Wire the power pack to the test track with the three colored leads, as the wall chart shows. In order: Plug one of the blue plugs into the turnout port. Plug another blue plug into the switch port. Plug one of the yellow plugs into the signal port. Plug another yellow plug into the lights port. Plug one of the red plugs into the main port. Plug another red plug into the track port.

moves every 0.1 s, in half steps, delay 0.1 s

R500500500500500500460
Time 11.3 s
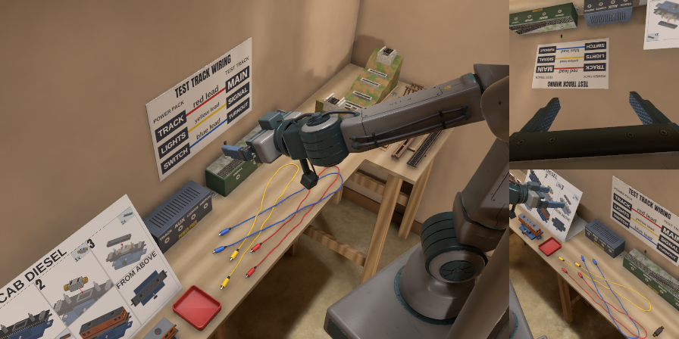C543 R498657443445549567427511432110e614601398

R498514502492504499460
R493536505479512494460
R488558510463520492460
R484574512451528492469
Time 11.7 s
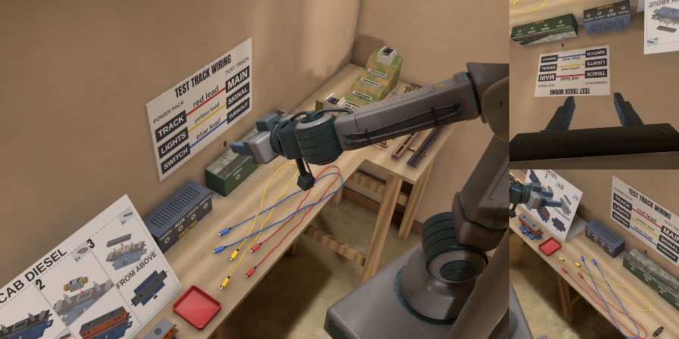C543 R497661444450557565424506436046e611601398

R482580509440536492500
R481580505436542494500
R480576501434548497500
R480574499433550499500
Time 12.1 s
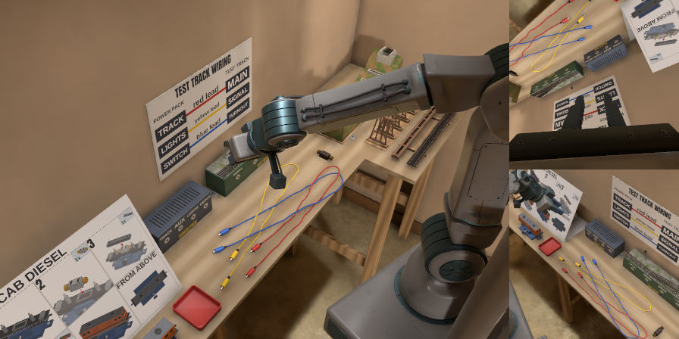C543 R493678446468582547409487460030e596600401

R478576498435552502500
R474580500439556504500
R471588503442558507500
R470598509444560507500
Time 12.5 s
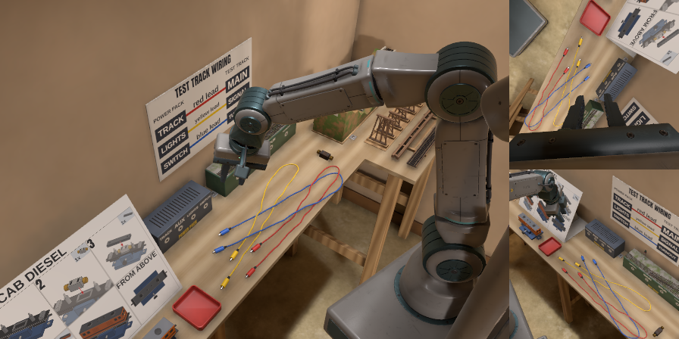C543 R488694446478596516403476505030e579603406

R469612515446562507500
R468622521450562508500
R471628526456560509500
R475628530460558508500
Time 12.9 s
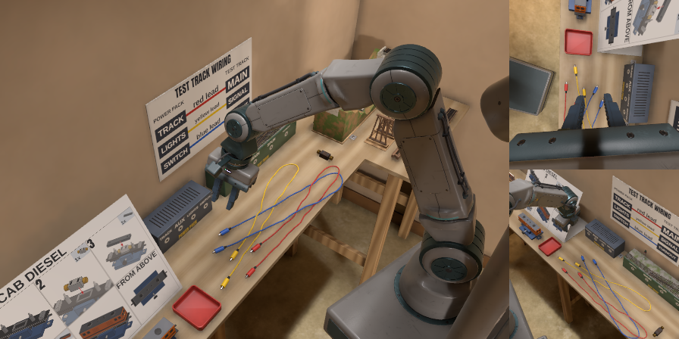C543 R482717450473596491417482553030e563610417

R478628533464554508500e436564583
R480628535468552507500
R485620530475542504500
R490608523483530503500
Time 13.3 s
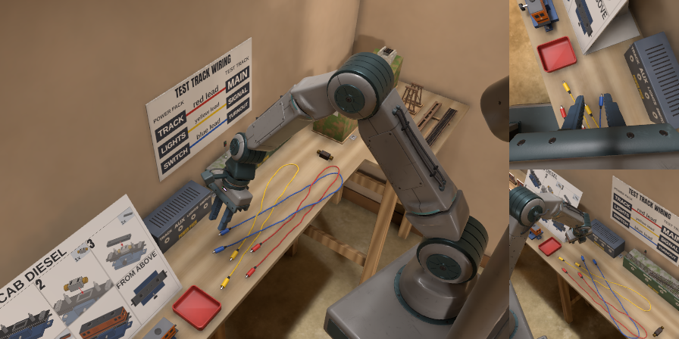C543 R478744457463591480445496583030e549623434

R496586512491516503500
R499562504
R500534500
R500516500
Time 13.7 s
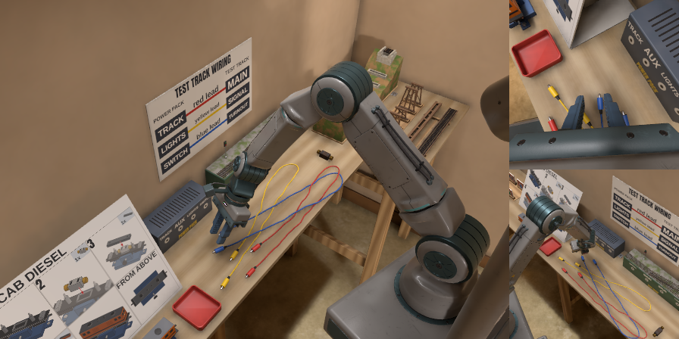C543 R477760459460589479453500588030e544635447

hold
hold
R500502500500500500495
R503522507500502500500
R504546515
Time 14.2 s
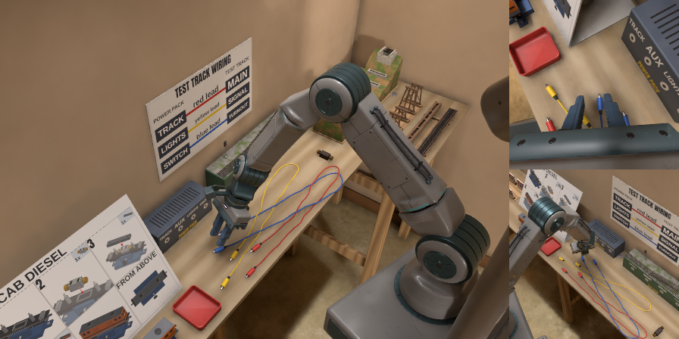C543 R477762460460589479453500588030e544636448

R505558517500502502500
R504556513
R503546509e492536525
R499538504e490530515
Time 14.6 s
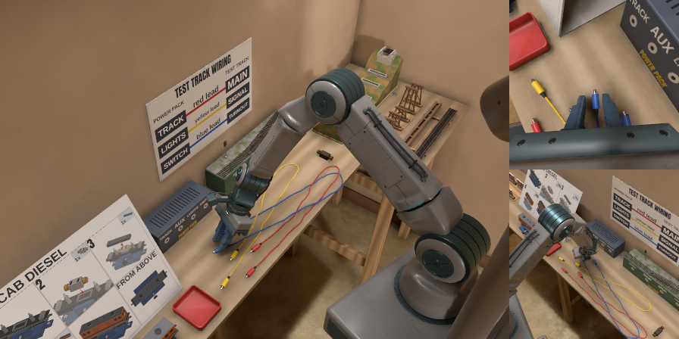C543 R478772462459589479454500589025e543644456

R500522500e494518509
Re499506506
R500502500
hold
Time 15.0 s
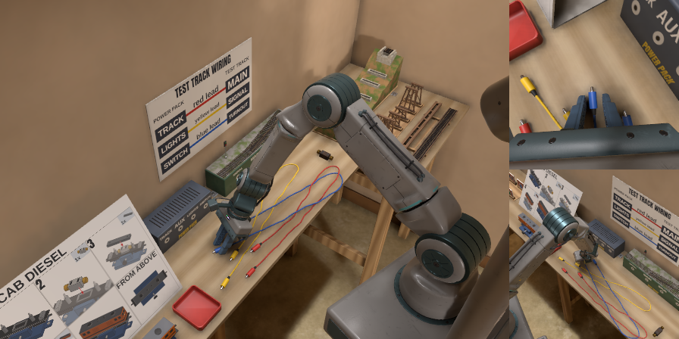C543 R478776463459589479454500589025e542648458

hold
hold
hold
R500500500500500500475
hold
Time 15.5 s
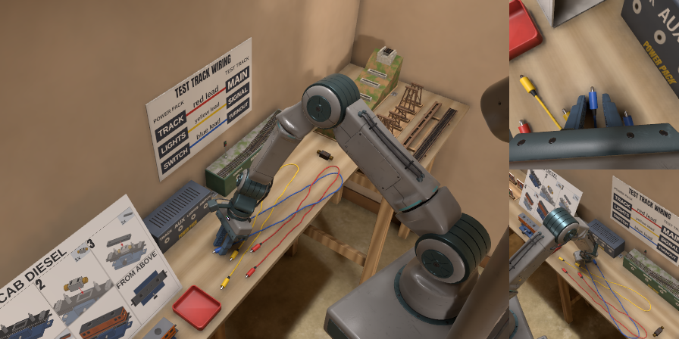C543 R478777463459589479454500589025e542648458

hold
hold
hold
hold
R502474502500502500500
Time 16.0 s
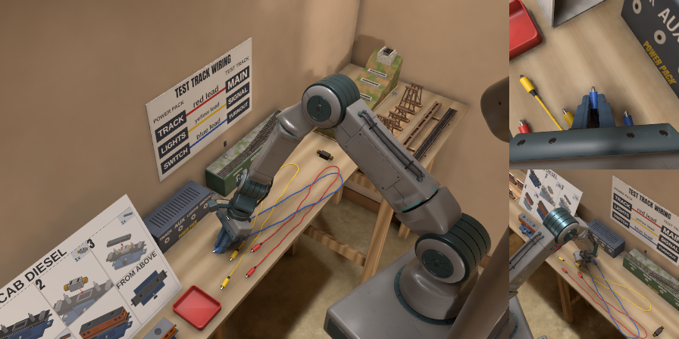C543 R478777463459589479454500589011e542648458

R505448509500504500500
R515418523502512500500
R524408540504522501500
R538406567504530501500
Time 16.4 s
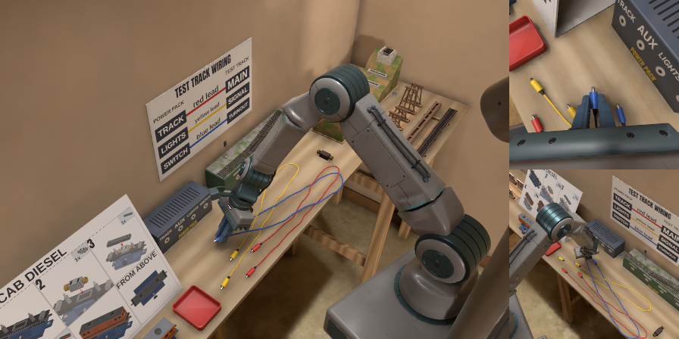C543 R480765466458589483460499591011e545640454

R551420587504534501500e547442473
R564450608504534501500e541464495
R570480617504534501500
R573496623504532499500
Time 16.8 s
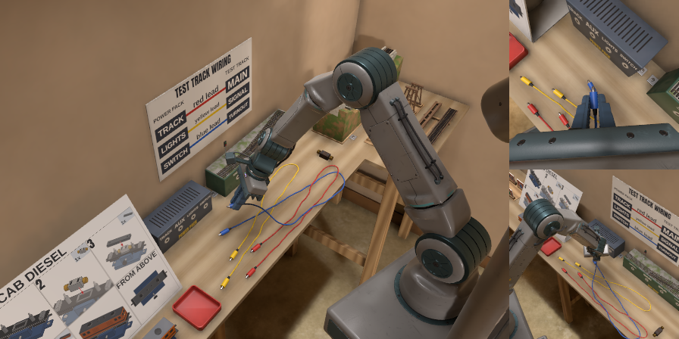C543 R491751484454589496482496598011e554628449

R575500626504532499500
R573500621506532499500
R573502621506534499500
R575502624506534499500e519518531
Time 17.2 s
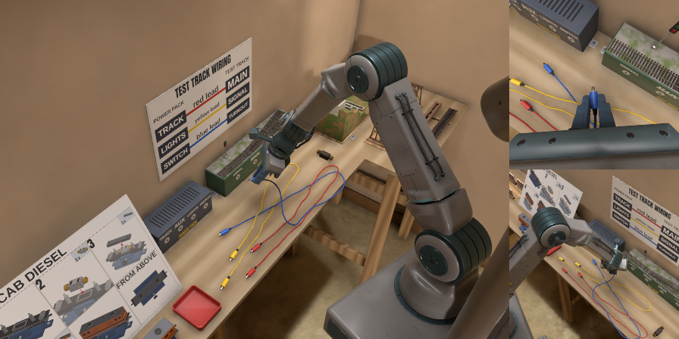C543 R506751509455589509505492600011e561629457

R575500624504532501500e515522531
R577500624506532501500
R577500622506532499500
R577500622506534499500
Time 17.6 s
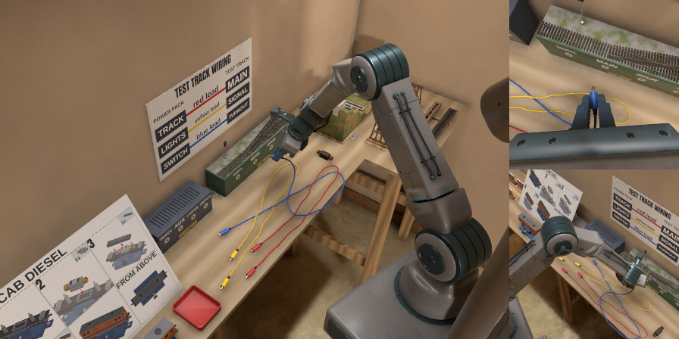C543 R523751535459589522528489595011e565634463

R575502622504534499500
R576514618504532499500
R571528611504532499500e499560544
R552552590506528499500e493568543
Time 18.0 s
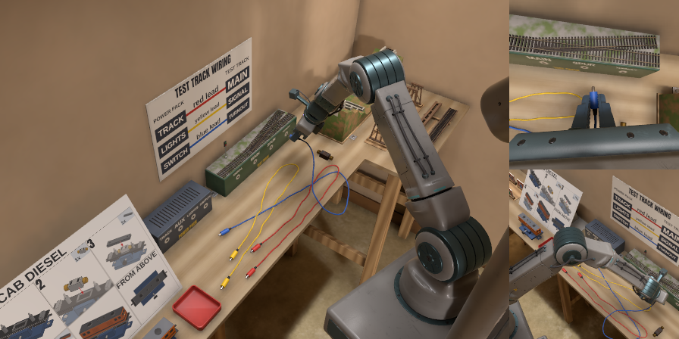C543 R539752559466588533549486586011e567642472

R528568563504522499500
R504564539502514498500
R492546523502508500500
R488522510
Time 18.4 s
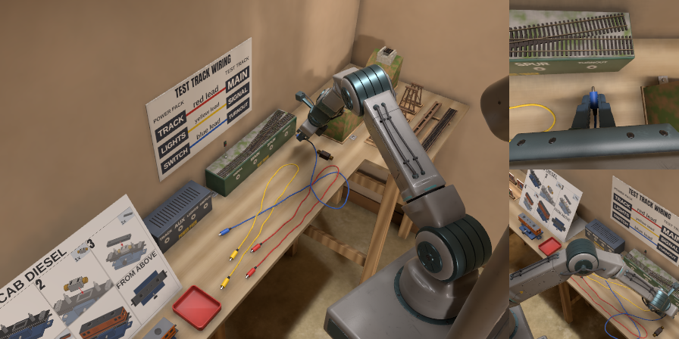C543 R544764571472588539560484579011e565656480

hold
hold
R500500498
R498502502
R488504510
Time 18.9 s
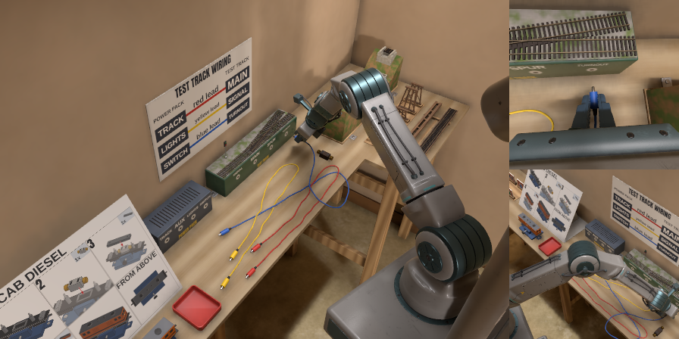C543 R542766572472587540561484578011e564659481

R477506518498500498500
R476506520
R479502515
R486500512
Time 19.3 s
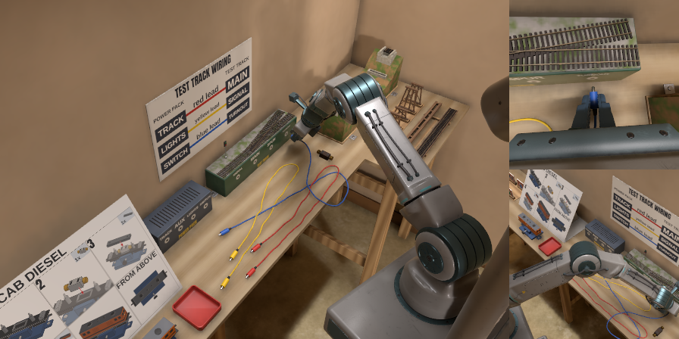C543 R539767575473588539560484578011e561663481

R486500510
R486502510
R486500512
R483500516
